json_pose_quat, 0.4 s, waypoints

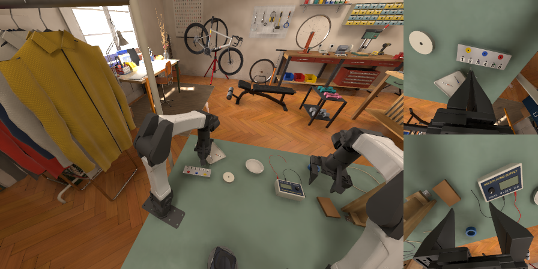R 399 -292 118, 2 1 -100, 4 100 2, 75. L 317 221 96, 5 -2 -100, -26 96 -3, 2. Camera -84 37 655, 69 33 -65, 43 -90 0
{"right": {"position": [0.399, -0.292, 0.118], "rotation": [0.011, 0.019, 1.000, 0.008], "gripper": 0.075}, "left": {"position": [0.317, 0.221, 0.096], "rotation": [0.022, -0.133, 0.991, -0.011], "gripper": 0.002}}

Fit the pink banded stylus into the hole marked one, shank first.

{"left": {"position": [0.324, 0.191, 0.079], "rotation": [0.025, -0.132, 0.991, -0.016], "gripper": 0.000}}
